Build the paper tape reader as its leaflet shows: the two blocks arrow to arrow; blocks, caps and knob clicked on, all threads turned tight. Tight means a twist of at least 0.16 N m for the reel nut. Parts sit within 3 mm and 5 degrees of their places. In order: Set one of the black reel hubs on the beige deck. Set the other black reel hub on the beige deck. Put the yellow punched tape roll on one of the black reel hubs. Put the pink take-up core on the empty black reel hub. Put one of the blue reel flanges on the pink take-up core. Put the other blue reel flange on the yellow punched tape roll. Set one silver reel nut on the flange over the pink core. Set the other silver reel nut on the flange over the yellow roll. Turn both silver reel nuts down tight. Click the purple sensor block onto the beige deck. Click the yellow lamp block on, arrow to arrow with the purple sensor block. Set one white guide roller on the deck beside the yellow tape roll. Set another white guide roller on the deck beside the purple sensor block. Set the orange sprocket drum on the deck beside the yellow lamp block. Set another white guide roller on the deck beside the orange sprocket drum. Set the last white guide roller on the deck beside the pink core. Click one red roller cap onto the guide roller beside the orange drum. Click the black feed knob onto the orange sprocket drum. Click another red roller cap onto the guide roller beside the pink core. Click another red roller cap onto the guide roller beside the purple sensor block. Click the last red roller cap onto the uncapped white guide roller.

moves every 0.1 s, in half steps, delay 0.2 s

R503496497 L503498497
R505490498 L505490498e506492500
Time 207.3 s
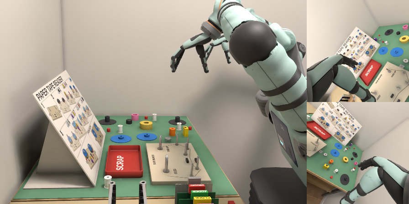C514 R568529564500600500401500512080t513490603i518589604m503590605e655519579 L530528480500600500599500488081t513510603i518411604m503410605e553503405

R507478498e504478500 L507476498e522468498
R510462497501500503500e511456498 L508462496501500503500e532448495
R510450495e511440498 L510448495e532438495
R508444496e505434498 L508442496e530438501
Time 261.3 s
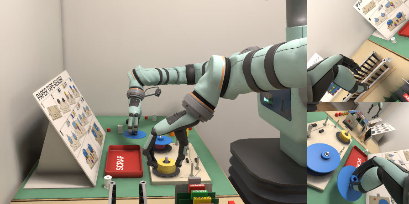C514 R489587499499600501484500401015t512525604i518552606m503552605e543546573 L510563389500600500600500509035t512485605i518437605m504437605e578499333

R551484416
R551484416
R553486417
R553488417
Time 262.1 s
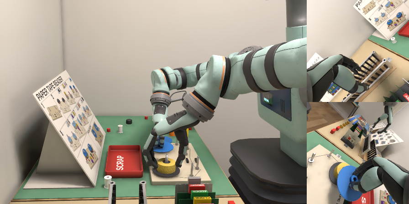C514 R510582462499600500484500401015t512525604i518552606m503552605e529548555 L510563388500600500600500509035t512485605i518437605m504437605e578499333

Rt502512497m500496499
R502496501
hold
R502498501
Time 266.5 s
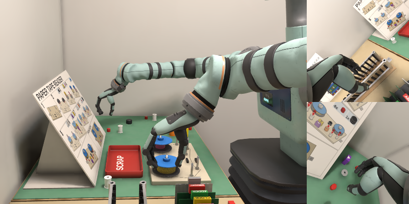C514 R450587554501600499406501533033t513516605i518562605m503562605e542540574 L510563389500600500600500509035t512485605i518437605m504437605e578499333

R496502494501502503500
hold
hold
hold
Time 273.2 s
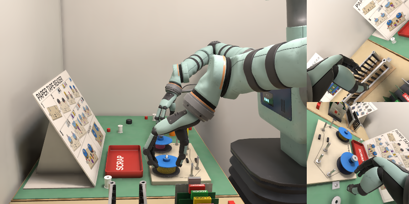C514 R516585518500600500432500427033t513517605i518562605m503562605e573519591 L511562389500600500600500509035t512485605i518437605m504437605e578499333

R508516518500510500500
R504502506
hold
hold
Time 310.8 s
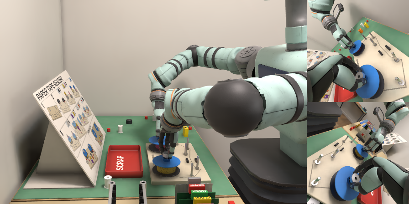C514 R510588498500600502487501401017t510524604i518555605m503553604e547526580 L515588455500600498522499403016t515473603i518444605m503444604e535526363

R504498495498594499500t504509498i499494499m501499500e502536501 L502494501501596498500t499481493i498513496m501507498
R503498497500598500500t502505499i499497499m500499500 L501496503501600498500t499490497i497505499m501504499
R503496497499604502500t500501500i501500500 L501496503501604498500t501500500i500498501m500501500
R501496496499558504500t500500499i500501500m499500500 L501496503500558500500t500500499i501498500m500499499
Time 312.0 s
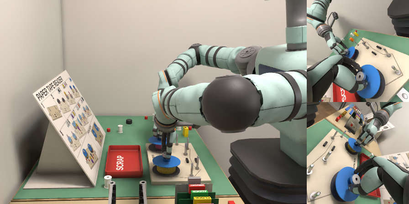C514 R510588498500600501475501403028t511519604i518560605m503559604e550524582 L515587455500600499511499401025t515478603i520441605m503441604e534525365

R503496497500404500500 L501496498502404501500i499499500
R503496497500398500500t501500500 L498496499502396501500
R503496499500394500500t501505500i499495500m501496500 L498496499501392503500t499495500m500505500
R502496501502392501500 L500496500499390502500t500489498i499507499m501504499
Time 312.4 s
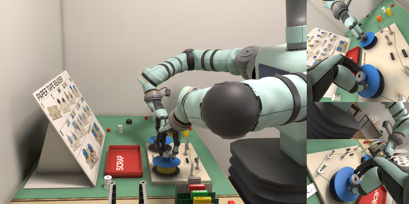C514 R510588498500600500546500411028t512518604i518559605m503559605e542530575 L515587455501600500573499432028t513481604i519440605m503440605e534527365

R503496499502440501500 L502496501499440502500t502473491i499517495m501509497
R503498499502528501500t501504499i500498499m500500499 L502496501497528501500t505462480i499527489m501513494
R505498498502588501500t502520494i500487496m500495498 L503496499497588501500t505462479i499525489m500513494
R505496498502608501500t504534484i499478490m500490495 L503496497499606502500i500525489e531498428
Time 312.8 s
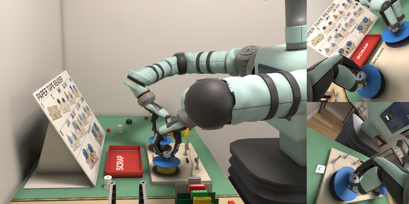C514 R510588498500600499584499446022t513521604i517556605m504556605e532533564 L515587456501600500598499478019t513475604i518444604m504444605e529528378

R504496500500606500500t507541478i499474488m500487495 L501498496500606500500t504463478m501513494
R504496500500600500500t508538479i500476488m500491496 L501496496500602500500t503466481i501524490m501512495
R503496499500598500500t507536482i502476490m501491497e538464529 L501496496502598501500t502471486i502521492m501510496
R505496498499596502500t507532485i500479491m501493497 L501496498503594499500t500476489i501518494m501508497
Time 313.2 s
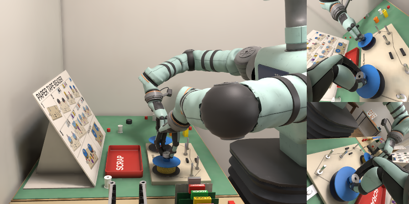C514 R510588498500600501522501403017t510524604i516554604m503552603e543530576 L515588455500600499554499416017t515474603i515443604m503445604e534528365

R505496498499594502500t506525490i501483494m501495499 L500496500500592500500t502482493i497512496m501506498
R505498498498594499500t505518494i503488496m500497499 L501496503500596500500t502489496i497508498m501503499
R506498496498596499500t503512497i503491498m500499500e500538500 L502496501501596498500t502492498i498506499m501502500
R506498496499600502500t502506499i499496499 L504496501502600501500t500495499i500503500m500501500
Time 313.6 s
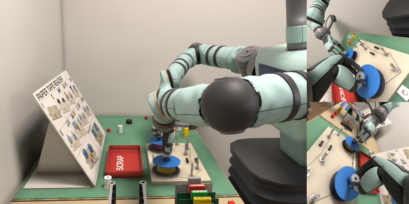C514 R510588498500600502452501412018t511524604i515555605m503553604e550524582 L514587455500600499486499401018t512474603i519444605m503444604e534526365

R504496495499606502500t502500500i497500500m500499500 L504496501500606500500t499499500i501500500m499500500
R503494497499580504500t502499500i497501500m500500499 L504496500500580500500i501499500m500499500
R503494497500534504500t502499500i498501500m500501500 L503496499499536502500t499499499i501498500m500498500
R504496495501508503500t502499500i499502500m500502500 Lt499499499i501497500m500497500
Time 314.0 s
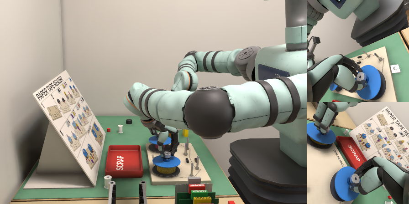C514 R510588498501600500405501468021t510522604i515556605m503554605e547532579 L514587456501600501422501437021t512478604i519444605m503444605e529532378

R503496497t501498500i499503500m500503500 Lt499500499i500497500m500496500
Rt501497499i499503499m500503499 Li500498500m500499500
Ri499501499 L503498499i500501500
R503498499500490500500t501498500i501500500m501501500 L503498499500490500500
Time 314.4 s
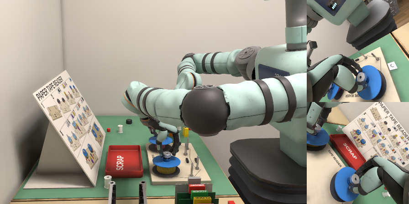C514 R510587498499600500403500476025t511520604i514559605m503557604e544534577 L515587455500600500417500444026t512480604i520441605m503441605e528533382

R504500500501450498500m501501502 L503498499500450500500t499498499
R504500500501410498500t501500501i503500501 L503500499500412500500
R504496500500398500500t501501501m500501501 L503498497500400500500e526482431
R503494499500400500500i503500500 L503498497500400500500
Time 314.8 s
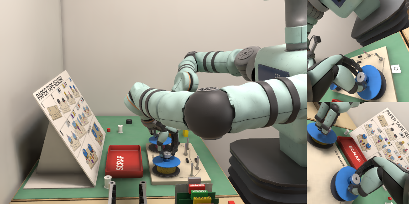C514 R511588498501600501412501452029t512518604i515560605m504559605e547532579 L514587456500600499435500424025t511479603i520442605m503442605e529533378

R498496499498404499500 L501498498501404503500
R496496499497408501500 L501496498501408503500t501499500
R498496499497410501500 L504496500502410501500t501501501e507474488
R501496498498408499500 L504496500503410499500e505522493
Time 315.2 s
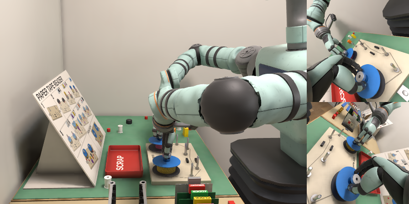C514 R510588498500600502469501405028t513518605i518559605m503559605e551525582 L514588455499600499504499400024t511478603i520442605m503442605e534526366

R503496497498406499500 L503496499502408501500t501503501i499500500
R503496497500402500500 L498496499501400503500
R503496499500394500500t500504500i500497500m500497500 L498496499501392503500t501498501i498500500m501500500
R503496499500390500500t500505500i500496500m500496500 L500496500502390501500t501496500i498503500m501501500
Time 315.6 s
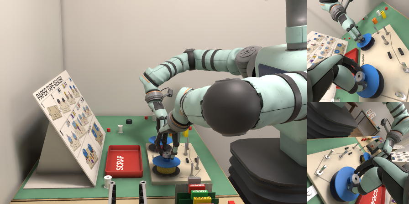C514 R510588498499600500538500408028t513519605i518559605m503559605e543530576 L515588455501600499567499426026t512480604i520442605m503441605e534526365

R503496499502412501500i500496500m500496500 L500496500499412502500t502481495i498513497m501506499
R503496499502494501500t500507498m500499499 L503496499497492501500t504466485i499524491m500512496
R505498498502572501500t502520494i499490497m500496498 L503496497497570501500t506459476i499529486m500515494
R505498498502602501500t504531486i499481492m500492496 L503496497499602502500t506461478i499527487
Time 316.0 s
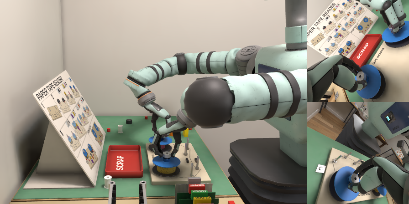C514 R510588498500600498587499450022t513521605i518557605m503556605e532533564 L514588456500600500598500483020t512476604i518444605m504444605e529528378

R505496498502608501500t505532485i499481492m500491496 L503496497500608500500t506463480i497526488m501513495
R503496497500604500500t506533485i499480492m500491497e552470549 L501496496500606500500t505468484i498523490m501511496
R503496497498598499500t507531487i499481493m501493498 L501496496502600501500t504474489i499519493m501509497
R505496498500596500500t507528488i500483494 L499496497502594501500t503481493i498514495m501506498
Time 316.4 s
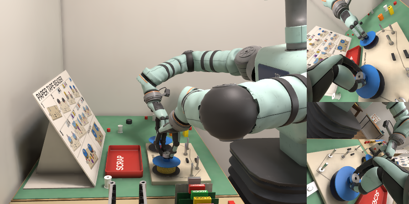C514 R510588498499600501529501404017t510524604i518555604m503553603e542531575 L515588456501600498561498420017t512474604i518445605m502445604e534529366

R505496498500596500500t506523491i501486495m501496499 L498496499500592500500t503488497i496508498m501504499e495528513
R505498498500594500500t506515495i500491497m500498499 L498496499500596500500t502492498i499506498m501503499
R506498496500596500500t506511497i499494498m500499499e505530504 L501496498503600499500t500495499i499505499m501501500
R506496496499600502500t504506499i499497499m500499500 L503498499501600498500t499497499i500503499
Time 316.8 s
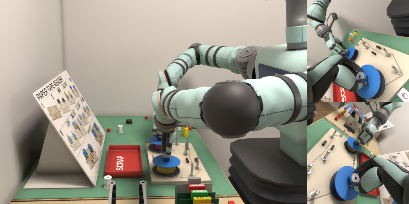C514 R510588498500600501458501409017t510525604i519555605m504554604e550524582 L514588455500600499493499400018t514476604i518444605m503445605e535527365

R504496495499606502500t500501500i500499500 L503498499500604500500t499499500i500501500m500501500
R502494494499576504500t499500500i501500500m500499500 L503496499500574500500t499500500i500499500m499500500
R503496497499490502500t500499500i501500500m500501500 L503496499500490500500t499500500i500498500m499499500
R505498498502420501500t501499500i501502500m500502500 L503498499499422502500t499501500i500498500m500497500e519490445
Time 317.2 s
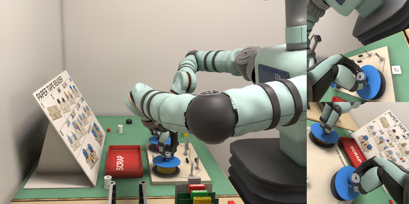C514 R510588498501600501408501462020t509523604i518556605m503555605e548531580 L514588455500600501427500432021t514478605i518444605m503445605e530534377

R505496498500400500500t501498500i500503500m500503500 L503496497499400502500i500497500m500496500
R503496499500400500500t500497500i500503500m501503500 L503496497500400500500t500503499i500497500
R498496499499402502500i500502500m501502499 L501498498500402500500i500498500m500499500
R498496499497406501500t501497500i500499500 L503498499502406501500t500503500
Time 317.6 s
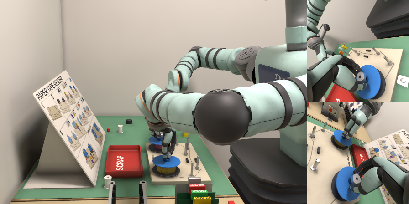C514 R511588498501600502440502420024t510521604i519559605m503558605e551527582 L514587455500600499472499404025t513479605i518441605m503442605e532532369

R501496498498406499500t502498500i499499500m500501500 L504498500502408501500t500501500m501500500e508496486
R503496497498404499500i499500500 L504498500500406500500m501499500e503534497
R503496497500400500500t502500500 L500496500502402501500
R503496497500396500500 L498494499501396503500
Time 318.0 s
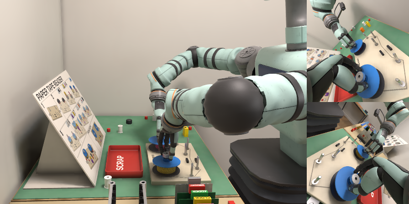C514 R510588498500600501509501400028t511518604i519559605m504560604e547527580 L515588455501600499543498410029t513482604i518440605m503441605e535525363

R503496499500392500500t501505500i499496500m500496500 L500496500501392503500t500496500i500505500m500505500
R503496499500392500500t501505500 L500496500499390502500
L500496500499440502500
R503498499502528501500t501504499i500499500m500501500 L502496501499528502500t500498500i499503499m500501500
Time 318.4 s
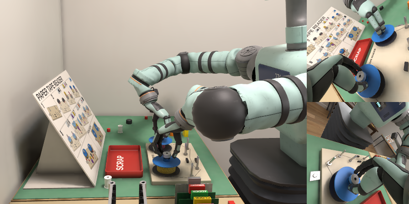C514 R510588498500600499578499437026t512520604i518558605m504558605e536533569 L515588455501600501595499467026t513480604i518441606m503442605e532531371

R505498498504588501500t502520493i500488496m500496498 L505498498497588501500t501483495i499511496m500505498
R505496498502608501500t505535484i499478491m500490496 L506498496497608501500t503468486i499521491m500510495
R504496500500608500500t507541477i499473487m500487495 L503498497500608500500t504462480i499527488m501514494
R505496498500604500500m500490496 L501496496500604500500t504466482m501513494
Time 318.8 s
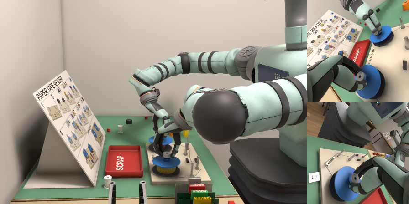C514 R510588498500600500558500419020t511523604i518555605m504555604e536533570 L515588456501600499583499444019t513476604i518443605m503444605e532532370

R505496498500602500500t509539479i500473488m500489496 L501496496502600501500t503468484i498524490m501514495
R505496498499600502500t509535482i499477490m501491497 L499496497503598499500t503471486i498522491m501513495
R505496498499598502500t510528488i499481493m501493498 L499496497501598498500t501477491i499518494m501509497
R506496496500598500500t513521493i497486495m501496499 L500496500500600500500t497485495i501514496m502506498
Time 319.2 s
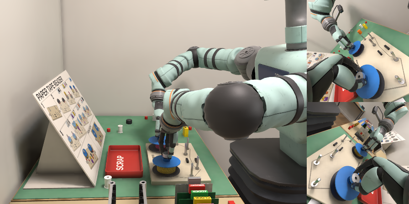C514 R510588498500600501483501401015t506526603i519555605m503553603e548527580 L515588455500600499519499402016t515474603i517444605m502445605e535527363

R506496496500600500500t512512497i495491497m500497499e497540497 L503496499503602499500t495492498i501510498m501503499
R504496495499606502500t506504499i499497499m500498499 L503496499503604499500t496497499i500503499m500501499
R503494497499600504500t502500500i502499500m500499500 L500496500500598500500t498501500i499499500m499501500
R504494495499528504500t502498501i501500500m500501500 L498496499499530502500t497502500i499497500m499500500
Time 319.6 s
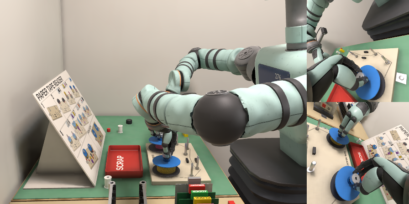C514 R510588498501600502421502439014t503528602i520555605m503554604e551529582 L515588455501600500446501416015t521473603i517445605m503445605e532533371

R504496495499442502500t502498501i502501500m500501500 L498496499499450502500t495503500i499496500m500498500
R506496496500404500500t502499500i501502500m500502500 L503496499497414501500t496502500i499497500m500497500
R504494500500400500500t503495500i501505500m500505500 L503496499500410500500t497505500i499495500m500495500e521476444
R500496500499402502500t506492501i498506500m500507500 L501498498502412501500t496506500i501496500m501495500
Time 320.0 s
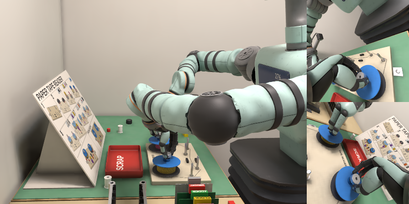C514 R510588498501600502421502438019t503524603i522555605m503556605e550532581 L514588455500600500444500417021t520477603i515442605m502444605e531534375

R498496499497402501500t509492501i497504500m500507500 L501498498501412503500t495506501i502498500
R501496498498400499500t507496501i496502500m500502500 L503496499500410500500t496503501
R501496498498398499500m500499500 L504496500501410498500t497501501i502501500
R503496497498416499500t501501500i498500500 L502496501502426501500
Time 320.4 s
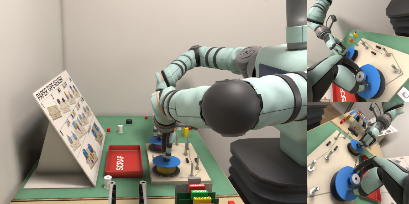C514 R510588498500600501484501401032t510517604i521561605m503563605e550526582 L514588455500600499509499400031t515482604i516438605m503439605e534526365

R503496497500456500500 L500496500503460503500
R503494497500488500500
L503496499
R504498500
